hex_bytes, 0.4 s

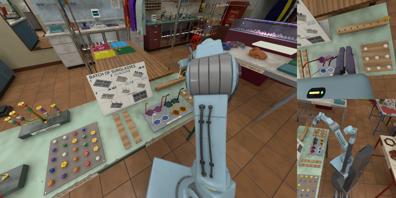R 225 323 615, -33 74 59, 87 0 49, 3. Base. Head 15 46. Camera 613, 0 72 70, 100 0 0

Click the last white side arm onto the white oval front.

4E93CC5F08087C47E7FFF800800800800800
